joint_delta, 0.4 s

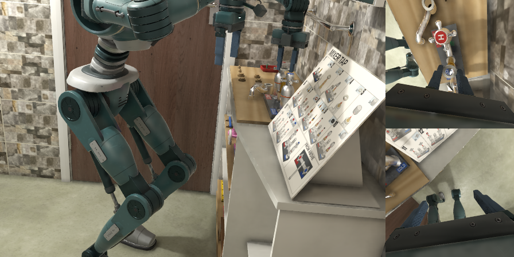R joints 90 37 -71 112 -83 107 -104, 397 -125 968, 0 0 -100, 0 -100 0, 110. L joints 105 35 -106 89 102 -82 137, 507 166 898, 0 0 -100, 100 -10 0, 33. Torso joints 305. Base. Camera 751 -1166 1204, -36 85 -38, 91 41 7

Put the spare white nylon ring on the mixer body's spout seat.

L477494491497481527505489 B500500500
